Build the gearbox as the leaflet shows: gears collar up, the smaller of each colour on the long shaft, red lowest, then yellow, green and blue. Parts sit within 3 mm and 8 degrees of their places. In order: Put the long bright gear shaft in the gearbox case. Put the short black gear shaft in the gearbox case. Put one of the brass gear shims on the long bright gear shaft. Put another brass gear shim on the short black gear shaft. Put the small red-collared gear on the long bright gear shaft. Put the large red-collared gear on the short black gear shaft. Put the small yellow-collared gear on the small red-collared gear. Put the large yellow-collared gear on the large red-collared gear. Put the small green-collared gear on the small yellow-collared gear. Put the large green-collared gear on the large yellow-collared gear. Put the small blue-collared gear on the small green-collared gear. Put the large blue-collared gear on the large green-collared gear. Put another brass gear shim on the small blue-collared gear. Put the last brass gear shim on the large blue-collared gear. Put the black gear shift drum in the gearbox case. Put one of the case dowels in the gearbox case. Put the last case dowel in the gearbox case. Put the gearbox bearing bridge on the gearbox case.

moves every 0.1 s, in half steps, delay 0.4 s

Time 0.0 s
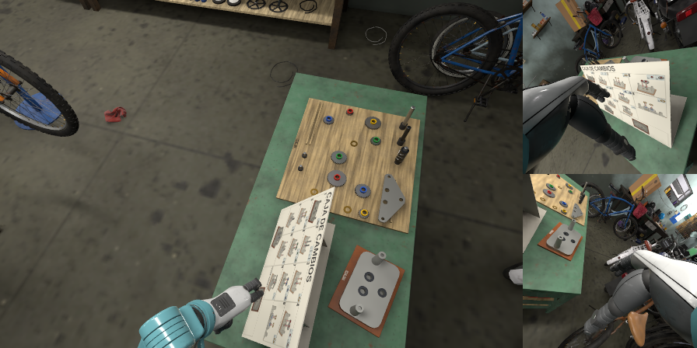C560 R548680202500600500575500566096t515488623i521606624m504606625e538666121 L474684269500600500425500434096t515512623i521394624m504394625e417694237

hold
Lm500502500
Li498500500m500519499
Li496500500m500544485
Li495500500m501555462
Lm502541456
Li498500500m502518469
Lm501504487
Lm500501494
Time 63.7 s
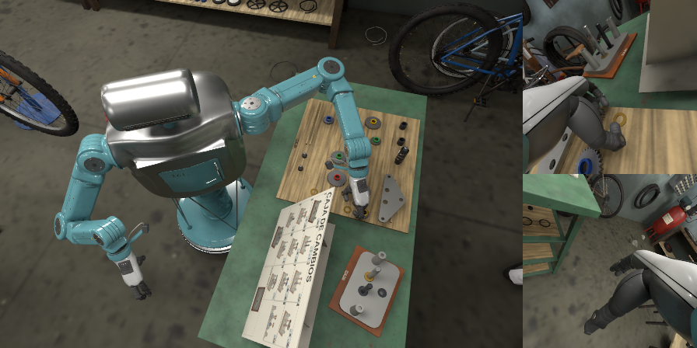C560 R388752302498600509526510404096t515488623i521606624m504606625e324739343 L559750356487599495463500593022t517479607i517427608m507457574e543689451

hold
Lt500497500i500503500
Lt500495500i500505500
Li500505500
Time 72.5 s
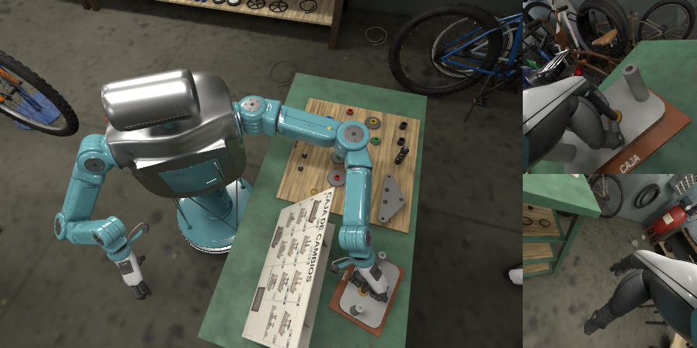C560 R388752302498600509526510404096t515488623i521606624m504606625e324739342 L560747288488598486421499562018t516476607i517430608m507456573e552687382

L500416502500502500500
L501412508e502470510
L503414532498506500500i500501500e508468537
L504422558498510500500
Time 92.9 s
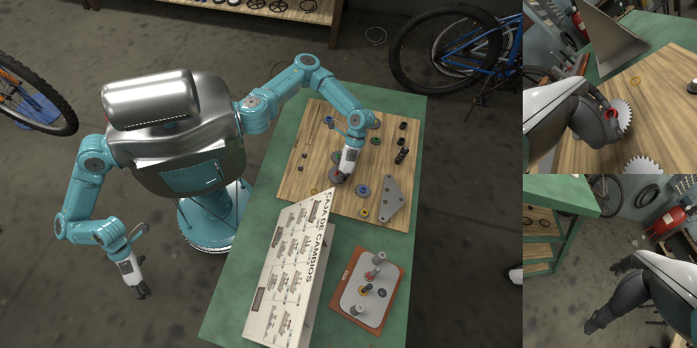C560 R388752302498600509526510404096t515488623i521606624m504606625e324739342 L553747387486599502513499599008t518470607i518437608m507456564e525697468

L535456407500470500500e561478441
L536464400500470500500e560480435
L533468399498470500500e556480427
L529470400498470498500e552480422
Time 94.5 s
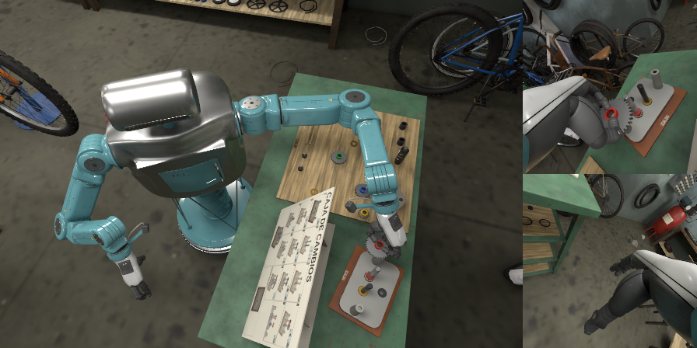C560 R388752302497600509526510404096t515488623i521606624m504606625e324739342 L566715310487599491436499577009t518470607i518437608m507456563e556682408

L494502465500490498500
L499504484
L499500494
hold
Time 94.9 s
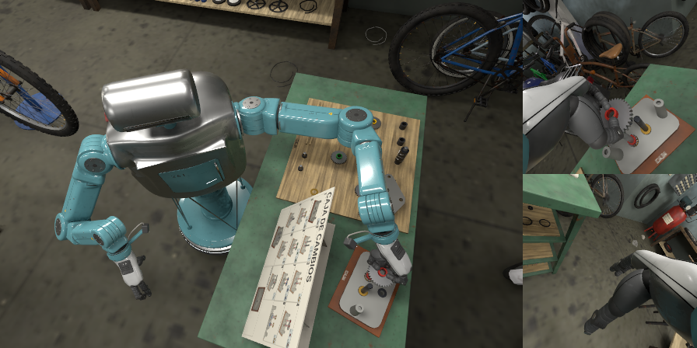C560 R388752302498600509526510404096t515488623i521606624m504606625e324739342 L564711292489599489424499565009t518470607i518437608m507456563e553678387

hold
L494520499
L487542498
L484556499
L484554499
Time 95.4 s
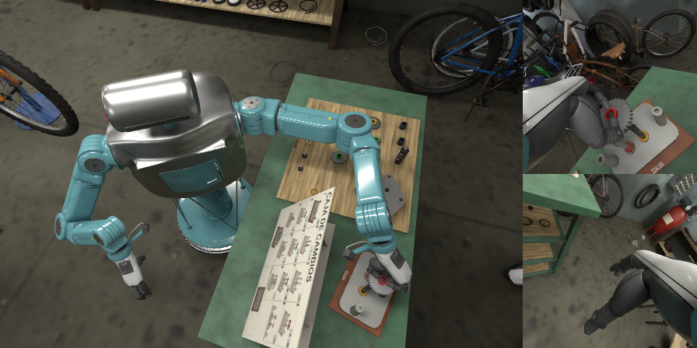C560 R388752302498600509526510404096t515488623i521606624m504606625e324739342 L564712289490599489422499562009t518470607i518437608m507456563e551678382

L490546500
L496532501e500504502
L500516500
hold
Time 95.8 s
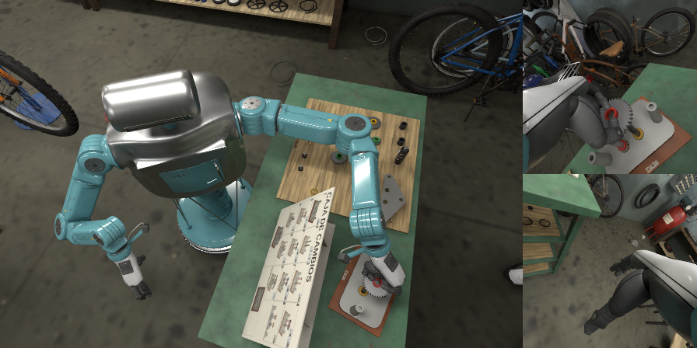C560 R388752302498600509526510404096t515488623i521606624m504606625e324739342 L561720288491599489422500562009t518470607i518437608m507456563e552680382

L498500500
hold
L500500502
L500514500
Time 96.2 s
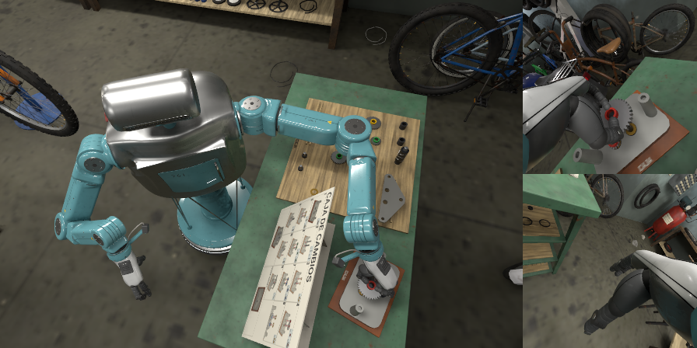C560 R388752302498600509526510404096t515488623i521606624m504606625e324739342 L560727288491599489422500562009t518470607i518437608m507456563e552682383

L500532498
L500546498
L500554500
L500556502t500482490i504519488m500499500
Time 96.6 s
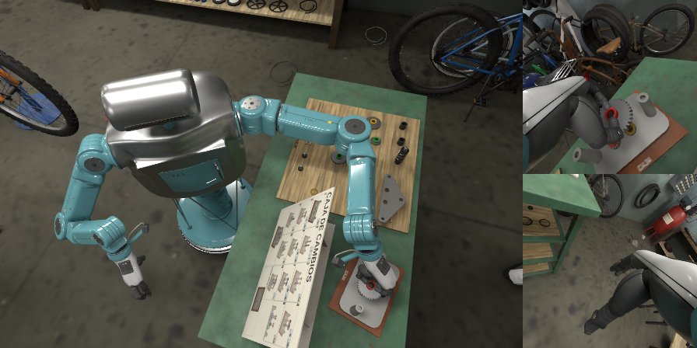C560 R388752302498600509526510404096t515488623i521606624m504606625e324739342 L560727288491599489422500562009t518470607i518437608m507456563e552682383

L500554500
L500542500
L498528500
L498514500
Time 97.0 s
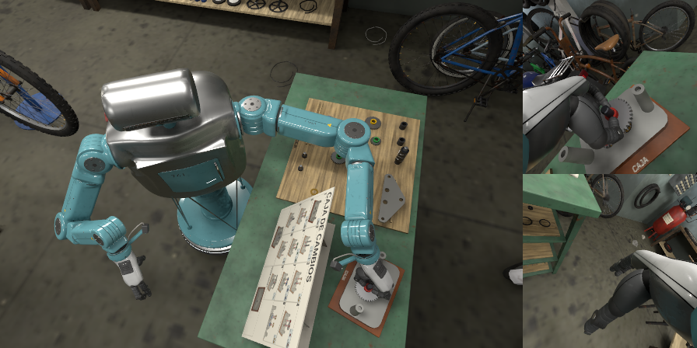C560 R388752302498600509526510404096t515488623i521606624m504606625e324739342 L560737288491599489422499562009t518470607i518437608m507456563e552686382

hold
hold
hold
Lt501491496i502511495
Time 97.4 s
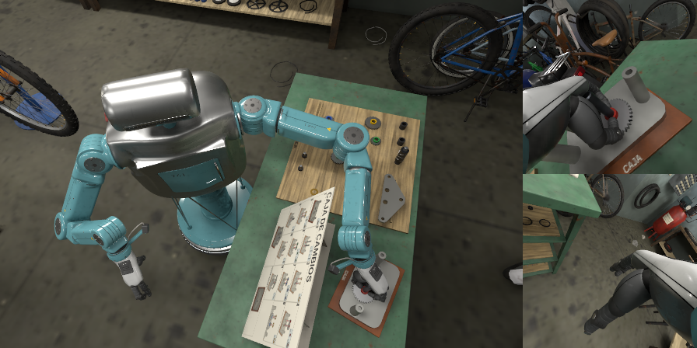C560 R388752302498600509526510404096t515488623i521606624m504606625e324739342 L560746288491599489422500562009t517470607i518437608m507455563e552689382

Lt501500500i500501500
Lt500501500i500499500
Lt500502500i499498500
Lt500503499i500498499
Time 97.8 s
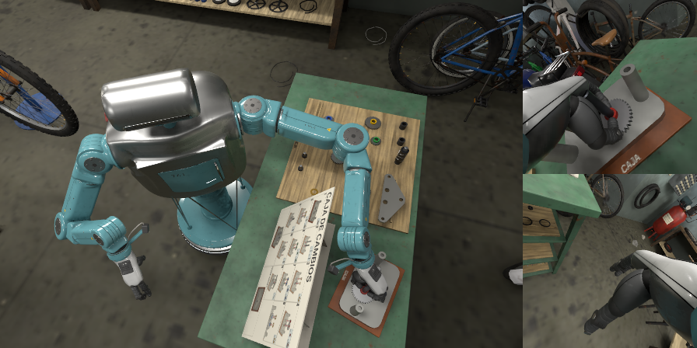C560 R388752302498600509526510404096t515488623i521606624m504606625e324739342 L560747288491599489422500562009t516470607i518437608m507455563e552689382

Lt500503499i500498499
Lt499503500i499497500
Lt499501500i499498500
hold
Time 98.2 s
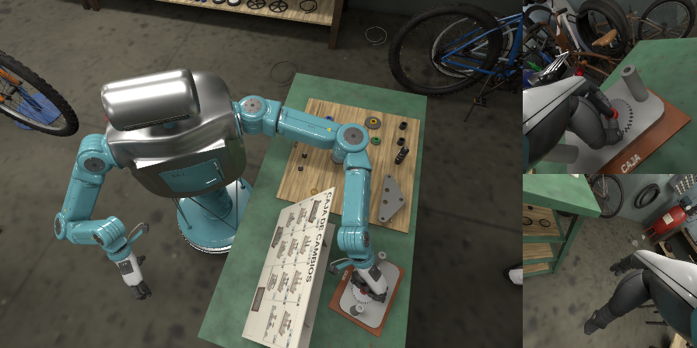C560 R388752302498600509526510404096t515488623i521606624m504606625e324739342 L560747288491599489422500562011t516471607i518435609m507455563e552689382

hold
L500492500
L500474500
L500450500i500499500m500500501e503476504
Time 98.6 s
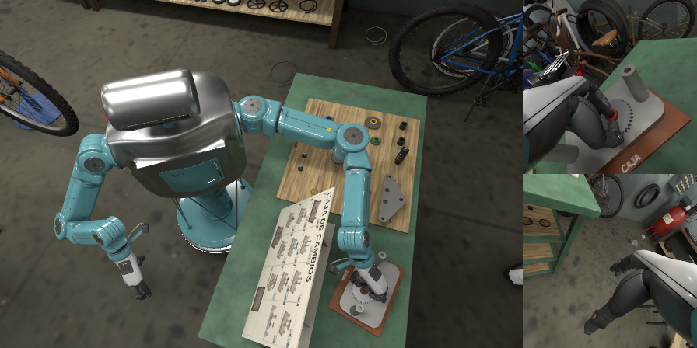C560 R388752302498600509526510404096t515488623i521606624m504606625e324739342 L560747288491599489422500562016t516475606i518433608m507455563e552689382

L500430500t501500500m500501504e501470504
L502418502e501470504
L502412502e500470502
L508412513498504502500t501501500i500499499m500501504e505474515
L519410529495510505500m500501505e511476539
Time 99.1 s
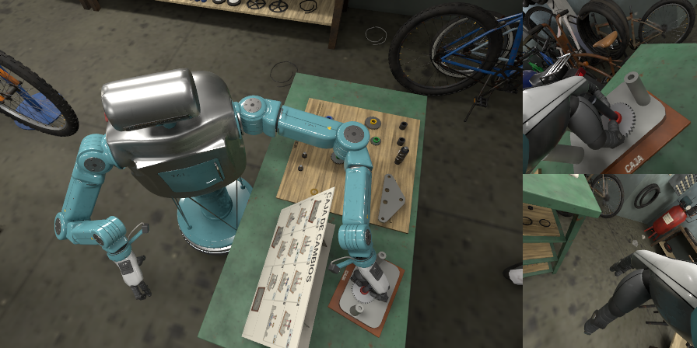C560 R388752303498600509526510404096t515488623i521606624m504606625e324739342 L560741288491599488422500562016t515475606i517432608m507455563e552687382

L534432555495514505500m500500506
L547478575495516505500m500500504
L553516586495516505500m500500503
L550536591495516507500
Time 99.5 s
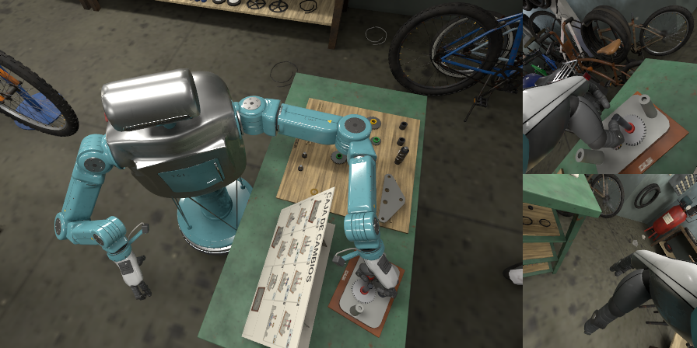C560 R388752302498600510526510404096t515488623i521606624m504606625e324739342 L561723289490599488422500563016t516475606i517431608m507456567e552681384

L540544592495516507500
L530548594495516507500
L519548598495514505500
L507546600495514507500
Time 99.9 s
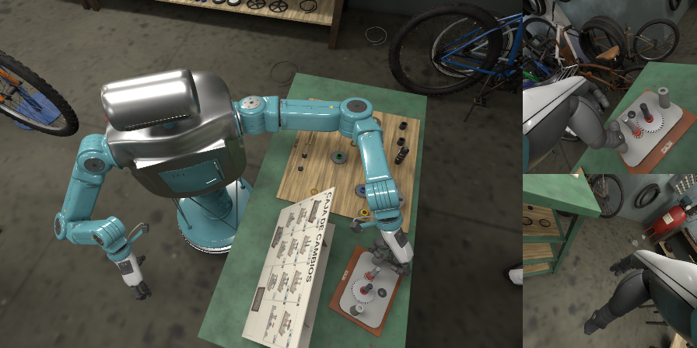C560 R388752302498600509526510404096t515488623i521606624m504606625e324739343 L569716304485598485430500571017t517475606i517431607m507457573e556681401

L499546598495516507500
L492546595497516507500e472508584
L489542587497514507500
L488538573497512507500
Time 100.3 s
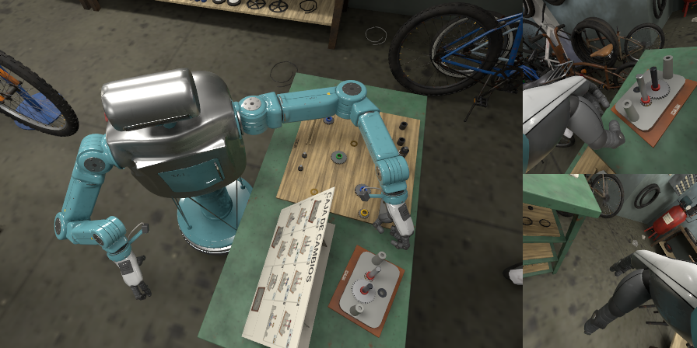C560 R388752302498600509526510404096t515488623i521606624m504606625e324739343 L576726324479596483438500579017t517475606i517431607m507457574e555685422

L491536554499508504500
L494530534499506504500
L497522519
hold
